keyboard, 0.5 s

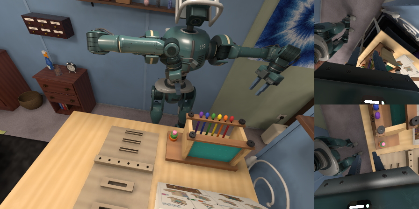R 142 420 556, 31 95 -3, -12 1 -99, 34. L 561 424 604, -20 98 -4, 22 1 -97, 39. Base. Camera 719, 6 69 72, 100 -9 0

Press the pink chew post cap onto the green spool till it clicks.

esc
